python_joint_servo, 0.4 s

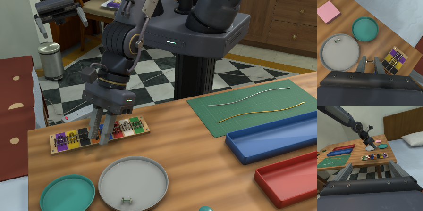R joints 22 32 -6 123 83 60 25, 447 -150 190, 47 83 -28, 84 -52 -13, 110. L joints -20 61 -26 81 2 15 2, 658 151 65, 47 -1 -88, -4 -100 0, 24. Torso joints 509. Camera 1018 539 523, -68 -43 -59, -54 84 0
right.servo_j([0.377, 0.567, -0.109, 2.141, 1.442, 1.043, 0.442])
right.gripper.move(0.110)
left.servo_j([-0.343, 1.058, -0.457, 1.414, 0.035, 0.260, 0.040])
left.gripper.move(0.024)
torso.move(0.509)

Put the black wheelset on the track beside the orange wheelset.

left.servo_j([-0.213, 1.014, -0.216, 1.435, -0.078, 0.262, -0.234])
left.gripper.move(0.022)
